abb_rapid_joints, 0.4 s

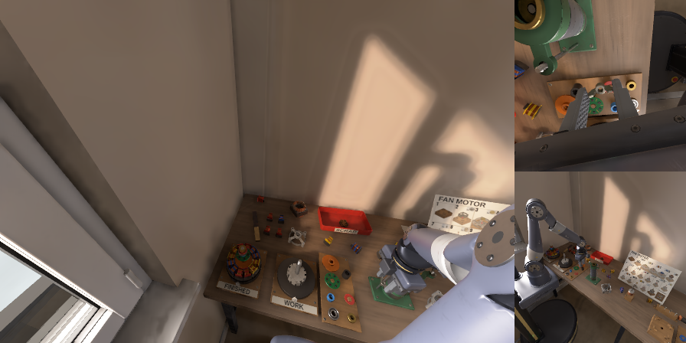R joints 24 21 110 0 49 -129, 370 -136 164, 1 0 -100, -97 -26 -1, 33. Torso joints 523. Base. Camera 24 180 764, 77 24 -59, 30 -95 0
MoveAbsJ [23.7,20.7,109.9,0.0,49.0,-128.9], vmax, fine, tool0;
g_MoveTo 33.5;
Set_torso [522.7];
Set_base [0.0,0.0,0.0];

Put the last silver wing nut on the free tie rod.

MoveAbsJ [26.2,21.6,94.6,0.0,63.5,-131.3], vmax, fine, tool0;
g_MoveTo 0.2;
Set_base [0.1,0.1,0.0];
